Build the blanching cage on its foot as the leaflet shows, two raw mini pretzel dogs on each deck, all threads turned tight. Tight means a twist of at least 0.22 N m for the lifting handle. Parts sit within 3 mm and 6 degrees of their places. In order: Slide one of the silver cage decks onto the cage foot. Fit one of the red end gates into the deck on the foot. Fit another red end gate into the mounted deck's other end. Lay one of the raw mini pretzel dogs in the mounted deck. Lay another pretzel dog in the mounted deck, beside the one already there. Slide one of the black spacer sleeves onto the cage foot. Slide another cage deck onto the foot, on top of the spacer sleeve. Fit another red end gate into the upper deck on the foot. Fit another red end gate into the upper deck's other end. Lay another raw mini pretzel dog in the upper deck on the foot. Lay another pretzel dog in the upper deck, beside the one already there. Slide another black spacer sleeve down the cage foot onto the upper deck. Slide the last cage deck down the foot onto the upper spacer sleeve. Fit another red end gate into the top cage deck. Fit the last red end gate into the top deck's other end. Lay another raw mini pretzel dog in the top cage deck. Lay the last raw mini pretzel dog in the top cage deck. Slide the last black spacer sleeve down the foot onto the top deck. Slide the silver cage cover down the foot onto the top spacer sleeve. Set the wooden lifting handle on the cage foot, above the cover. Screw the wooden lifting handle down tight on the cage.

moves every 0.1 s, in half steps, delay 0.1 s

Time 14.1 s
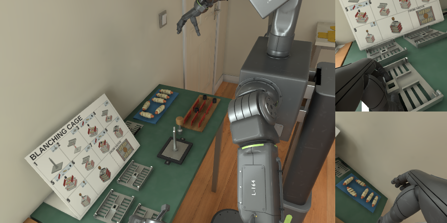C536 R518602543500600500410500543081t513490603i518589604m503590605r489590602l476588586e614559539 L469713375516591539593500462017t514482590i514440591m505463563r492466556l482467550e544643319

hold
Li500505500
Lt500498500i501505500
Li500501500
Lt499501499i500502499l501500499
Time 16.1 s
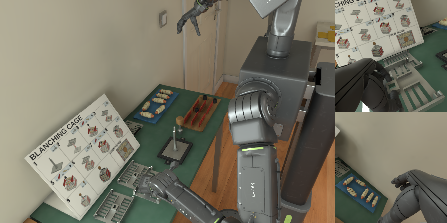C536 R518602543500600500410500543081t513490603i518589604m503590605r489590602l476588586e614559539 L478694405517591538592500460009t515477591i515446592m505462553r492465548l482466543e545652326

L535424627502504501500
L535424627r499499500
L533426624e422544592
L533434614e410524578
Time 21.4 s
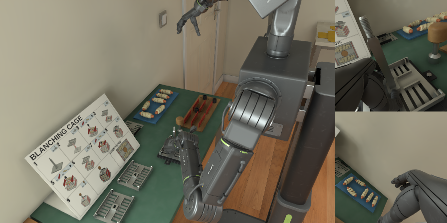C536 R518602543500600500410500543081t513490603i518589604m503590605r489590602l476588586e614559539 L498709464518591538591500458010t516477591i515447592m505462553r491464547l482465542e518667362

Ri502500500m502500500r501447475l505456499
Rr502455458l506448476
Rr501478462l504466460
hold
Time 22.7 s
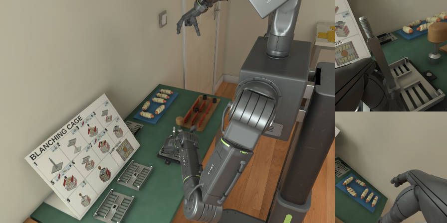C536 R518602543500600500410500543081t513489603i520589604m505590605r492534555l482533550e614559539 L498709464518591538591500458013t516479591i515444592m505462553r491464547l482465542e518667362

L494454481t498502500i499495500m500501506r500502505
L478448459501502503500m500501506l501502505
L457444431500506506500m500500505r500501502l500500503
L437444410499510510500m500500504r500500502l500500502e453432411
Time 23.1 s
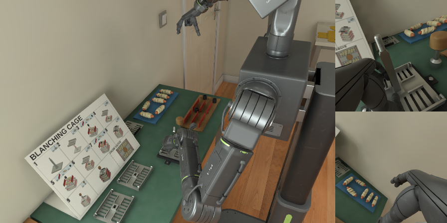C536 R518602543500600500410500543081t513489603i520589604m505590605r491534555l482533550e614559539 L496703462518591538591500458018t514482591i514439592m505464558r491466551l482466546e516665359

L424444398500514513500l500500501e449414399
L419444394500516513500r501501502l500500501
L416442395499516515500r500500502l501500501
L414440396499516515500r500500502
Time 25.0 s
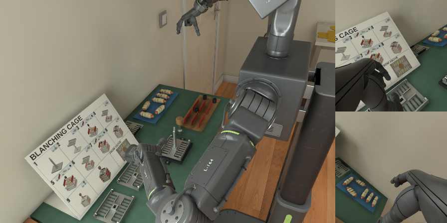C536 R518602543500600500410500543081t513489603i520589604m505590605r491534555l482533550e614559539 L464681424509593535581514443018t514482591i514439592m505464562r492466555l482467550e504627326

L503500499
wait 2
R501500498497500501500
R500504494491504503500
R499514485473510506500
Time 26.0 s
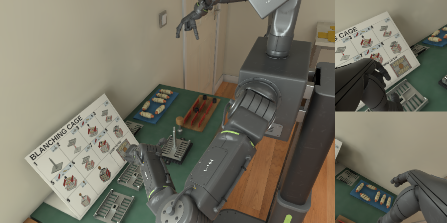C536 R516606537492596473414508551081t513489603i520589604m505590605r491534555l482533550e615562541 L464681424509593535581514443018t514482591i514439592m505464562r492466555l482467550e504627326

R469510448350564523500e517582531
R460496462326578519500e517596531
R454486492305588512500e518610529
R451486528284598504500e519626525
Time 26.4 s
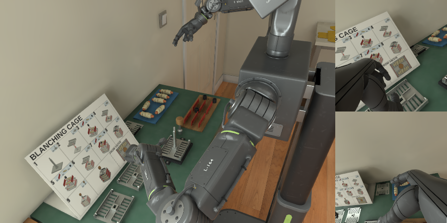C536 R510606527463547420431544558081t513489603i520589604m505590605r491534555l482533550e618573545 L465681424509593535581514443018t514482591i514439592m505464562r492466555l482467550e504627326

R454504571267602494500e517634518
R460542609253606483500e513640511
R472600632242604471500e513646500
R487666632233600460500e508650490
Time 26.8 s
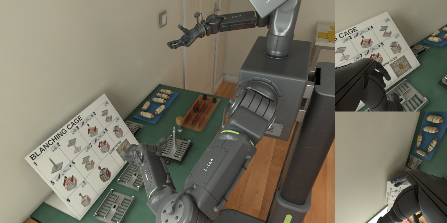C536 R501604539422457455453588498081t513489603i520589604m505590605r491534555l482533550e620593549 L465681424509593535581514443018t514482591i514439592m505464562r492466555l482467550e504627326

R502730604230596452500
R518780554228592443500
R536808493230590438500
R557808441234590433500e498626455
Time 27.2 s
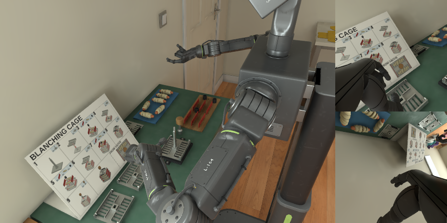C536 R500639559417492555446531422081t513489603i520589604m505590605r491534555l482533550e622616547 L465681424509593535581514443018t514482591i514439592m505464562r492466555l482467550e504627326

R576772413251594432500e503606453
R589712426281596435500e512578456
R596646462321596442500e517546466
R596590508363594449500e523522476
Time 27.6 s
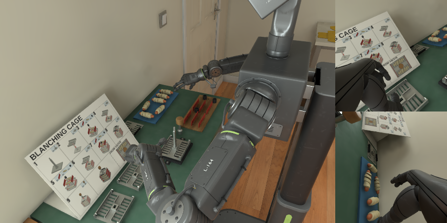C536 R512684548459586530411470466081t513489603i520589604m505590605r491534555l482533550e622634539 L464681424509593535581514443018t514482591i514439592m505464562r492466555l482467550e504627326

R590550542398588458500e526506483
R580524559425580465500e525498489
R569508560448568473500e521492494
R553500551464552480500e516492497
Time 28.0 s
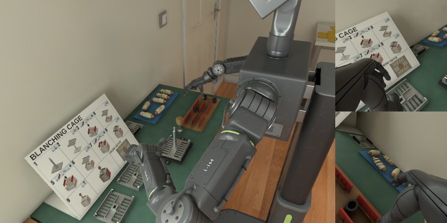C536 R527694552485598487404488525081t513489603i520589604m505590605r491534555l482533550e626636536 L465681424509593535581514443018t514482591i514439592m505464562r492466555l482467550e504627326

R538496538479534487500e509494499
R520496523490520492500e504496499
hold
hold
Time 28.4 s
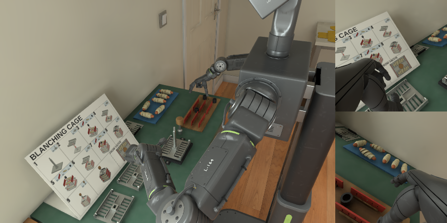C536 R533694557488596476410500544081t513489603i520589604m505590605r491534555l482533550e628635535 L465681424509593535581514443018t514482591i514439592m505464562r492466555l482467550e504627326

R502498501
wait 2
R503498499
Rt500501500i500496501m500498500
R500502494t500507501i500490501m500493500
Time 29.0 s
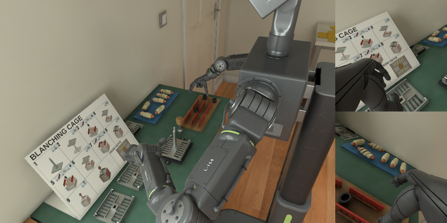C536 R533694557489597477411500545081t513489603i520589604m505590605r491534555l482533550e628635535 L465681424509593535581514443018t514482591i514439592m505464562r492466555l482467550e504627326

R497506491t500511501i500486501m500488500
R494510486500498500500t500515501i500488500m500488500
R493512483t500513500i500489500m500488500
R492512480t500512500i500489500m500488500
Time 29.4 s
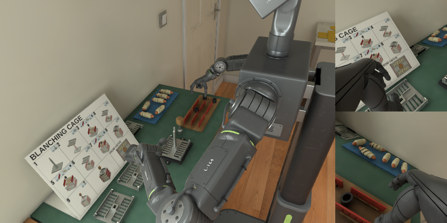C536 R532695556489597477410500544060t513503605i520573606m505577605r491534555l482533550e628636535 L465681424509593535581514443018t514482591i514439592m505464562r492466555l482467550e504627326

R492512480t500513500i500489500m500488500
R492512480t500513500i500488500m500488500
R494514481499498502500t500511500i500489500m500488500
R494514481t500509500i500494500m500490500
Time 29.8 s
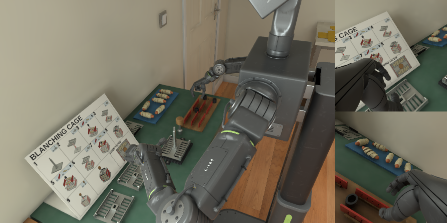C536 R531697553489597477410500544030t513518605i520559606m505562605r491534555l482533550e627638534 L465681424509593535581514443018t514482591i514439592m505464562r492466555l482467550e504627326

R493514483t500503500i500496500m500495500
R493516483502498501500t500501500m500499500
R493520483t500505499i500495499m500497499l501500499
R496526486t500501500i500499500m500498500l501500500
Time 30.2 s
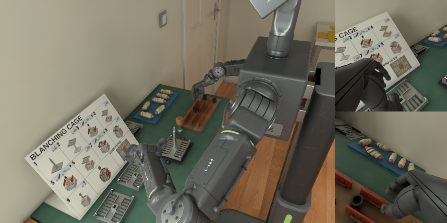C536 R530700551489597477410500543018t513523605i520553606m505555605r491534555l482533550e626641533 L465681424509593535581514443018t514482591i514439592m505464562r492466555l482467550e504627326

R496530492t500501500m500499500
R499526496
Ri500501500
hold
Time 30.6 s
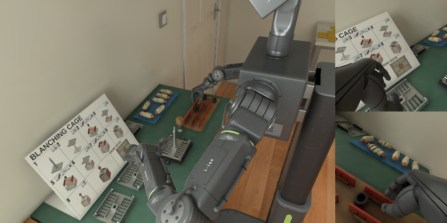C536 R529704550489597477409500542015t513525604i520553606m505553605r492534555l482533550e625644531 L465681424509593535581514443018t514482591i514439592m505464562r492466555l482467550e504627326

R503502499
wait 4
R503498499
hold
hold
R503498499t500505500i500495500m500495500
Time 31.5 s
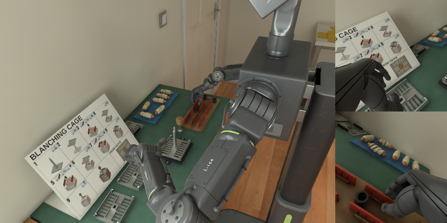C536 R529705549489597477409500543015t513525605i520553606m505553605r492534555l482533550e625644531 L465681424509593535581514443018t514482591i514439592m505464562r492466555l482467550e504627326

Ri500494500
Rt500505500i500494500m500495500
Rt500505500i500494500m500495500
Rt500505500i500494500m500495500
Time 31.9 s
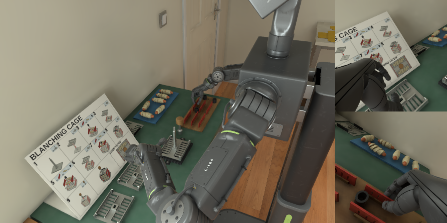C536 R529704549489597477409500543005t513530605i520547606m505548605r492534555l482533550e625644531 L465681424509593535581514443018t514482591i514439592m505464562r492466555l482467550e504627326

Rt500505500m500495500
R501492498t500503499i499497499m500499499
R501474498500498500500t501507497i499496498m500498498r500500498l500500498
R493452489500492500500
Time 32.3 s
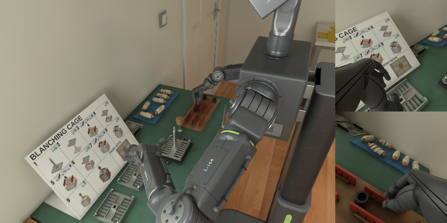C536 R529704549489597477409500543000t513532605i520544606m505545606r492534555l482533550e625644531 L465681424509593535581514443018t514482591i514439592m505464562r492466555l482467550e504627326

R476430465500476500500t501508497i499495498m500496498r500500498l500500498
R458418436500460500500r500500498l500500498
R445414404500442500500
R439418383498430499500m499496499r500500498l500500498
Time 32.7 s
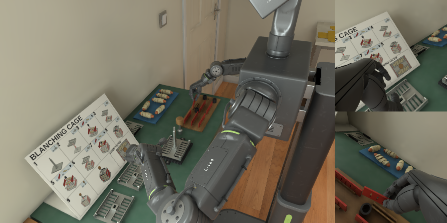C536 R525694544492597476405500531000t513533604i521544606m506545605r492534552l482533547e624640534 L465681424509593535581514443018t514482591i514439592m505464562r492466555l482467550e504627326

R436426366498422499500
R435432357498416499500
R435440351499412502500t501507498r500501499l500501499
R436448349499410502500
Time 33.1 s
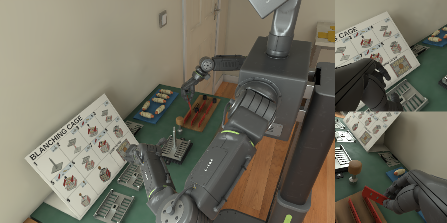C536 R515683524503597475400501490000t513533604i521544606m505545606r492534551l482533546e613641538 L464681424509593535581514443018t514482591i514439592m505464562r492466555l482467550e504627326

R437458343497408501500e355518499
R438474341497408501500e345496504
R444496341498412499500e344482500
R456526351500416500500e355484487
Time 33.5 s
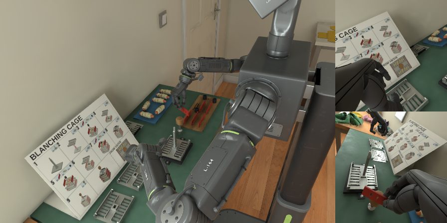C536 R505677500514597479417500445000t513532604i521544606m505545606r492535550l482534545e593645538 L464681424509593535581514443018t514482591i514439592m505464562r492466555l482467550e504627326

R476562372500424500500e382500468
R495588399499432502500e415518458
R510596432499446502500
R515584459499460502500
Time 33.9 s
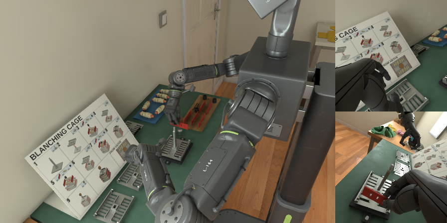C536 R501687481522597486446501416000t513532604i521544606m505545606r492535550l482534545e573644535 L464681424509593535581514443018t514482591i514439592m505464562r492466555l482467550e504627326

R515554480
hold
hold
hold
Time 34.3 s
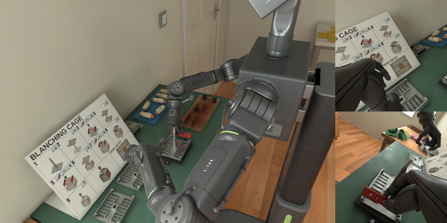C536 R503696477523597489457500410000t513532604i521544606m505545606r492535550l482534545e569648531 L464681424509593535581514443018t514482591i514439592m505464562r492466555l482467550e504627326

hold
Rm500496498r500500499l501500501
Rt501507498i499496499
hold
hold
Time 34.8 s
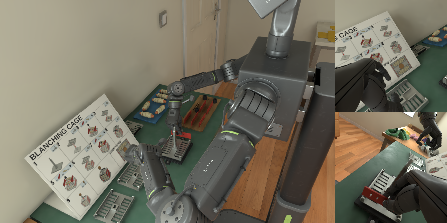C536 R503696477523597489457500410000t513532605i521544606m505545606r492535550l482534546e569648531 L464681424509593535581514443018t514482591i514439592m505464562r492466555l482467550e504627326

hold
hold
Ri499497499
hold
hold
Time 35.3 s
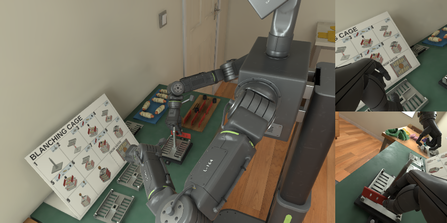C536 R503696477523597489457500410000t513532605i521544606m505545606r492535550l482534546e569648531 L464681424509593535581514443018t514482591i514439592m505464562r492466555l482467550e504627326

R499504504495506503500
R496508505492512506500
R496512505492512506500
R499512504
R499512502
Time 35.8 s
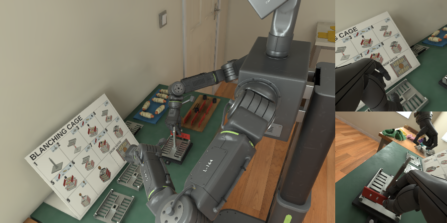C536 R502697477521597485454497412000t513532605i521544606m505545606r492535550l482534546e571649531 L464681424509593535581514443018t514482591i514439592m505464562r492466555l482467550e504627326

R502512501
R502514501
R502514501
R504514499500502500500
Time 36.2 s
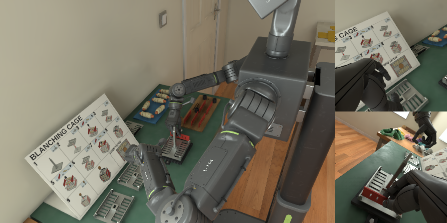C536 R502699478520597484452495412000t513532605i521544606m505545606r492535550l482534546e572649530 L464681424509593535581514443018t514482591i514439592m505464562r492466555l482467550e504627326

R504514499
R504510499500504500500
R504506499499504502500
hold
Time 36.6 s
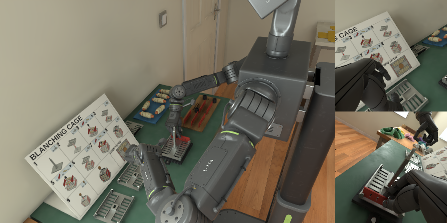C536 R502701477520597484451496413000t513532605i521544606m505545606r492535550l482534546e572650530 L464681424509593535581514443018t514482591i514439592m505464562r492466555l482467550e504627326

hold
R502500501500502500500
hold
hold
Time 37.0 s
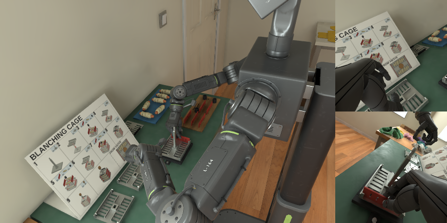C536 R503702477519597483450495413000t513532605i521544606m505545606r492535550l482534546e573650530 L464681424509593535581514443018t514482591i514439592m505464562r492466555l482467550e504627326

hold
Rt500504499i500498499m500498499
Rt501500500i500500501m500499500
R502496501t500499500i500501500m500501500
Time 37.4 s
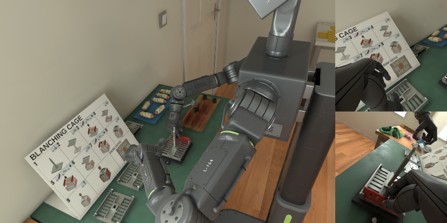C536 R502702477519597483450495414000t513532605i521544606m506545606r492535550l482534546e573650530 L464681424509593535581514443018t514482591i514439592m505464562r492466555l482467550e504627326

R502494501t500498500i500502500m500502500
R502482501t500498500i500503500m500503500
R506470502500502500500t500498500i501507501m500503500
R522450511500512500500t500494499i500512499m500507499r500500502l500500501
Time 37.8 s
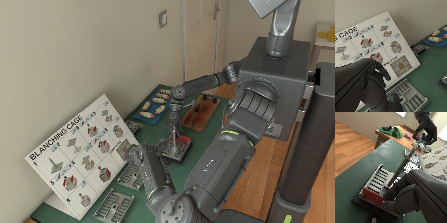C536 R502701477519597483450495414003t513529605i520543606m506547606r492535550l482534546e573650530 L464681424509593535581514443018t514482591i514439592m505464562r492466555l482467550e504627326

R544436527500524500500t500495499i500510500r500500503
R571434553501542498500t500498500i500508500m500504500r500500503l500500502
R592440580501558498500i500502499r500500502
R600454608501570498500r500500502
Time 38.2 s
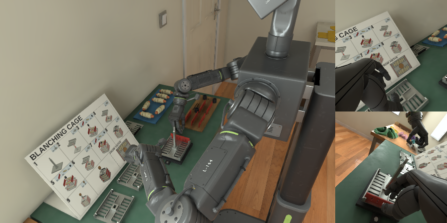C536 R507692481517597482441496419016t513525604i520554606m506553605r492535552l482534547e580647535 L464681424509593535581514443018t514482591i514439592m505464562r492466555l482467550e504627326

R598468626501578498500l500500501
R588482638499582496500
R577494645499586496500r500500501
R567502650499586496500l500499501
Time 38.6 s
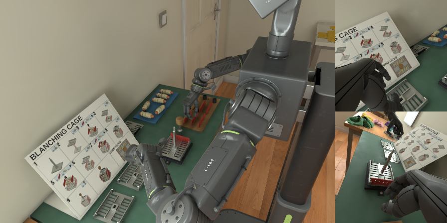C536 R522687499510597477414497449015t513525605i520553605m506553605r492535554l482534549e605633545 L465681424509593535581514443018t514482591i514439592m505464562r492466555l482467550e504627326

R559508654501586498500r500499501
R554514656501586498500
R551518655501582498500
R550524651501576498500
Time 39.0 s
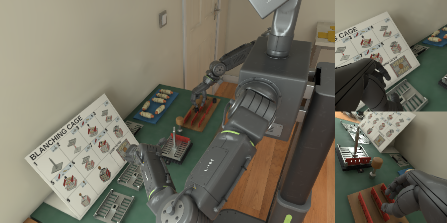C536 R531688522500597474400498494015t513525605i520553605m506553605r492534555l482533550e620613548 L465681424509593535581514443018t514482591i514439592m505464562r492466555l482467550e504627326

R549526640501568498500
R545524620501556498500
R540522597501544498500
R528514564501528498500
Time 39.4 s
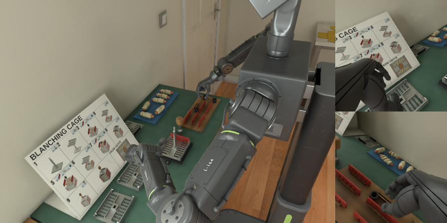C536 R538691545491596475405500532015t513525605i520553605m506553605r492534555l482533550e623604548 L465681424509593535581514443018t514482591i514439592m505464562r492466555l482467550e504627326

hold
hold
hold
hold
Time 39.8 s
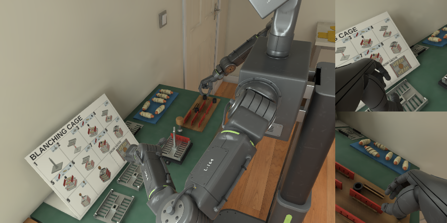C536 R541693553489597476410500543015t513525605i520553605m506553605r492534555l482533550e623602548 L465681424509593535581514443018t514482591i514439592m505464562r492466555l482467550e504627326

hold
R493520477
R483538457502502501500
R479550449
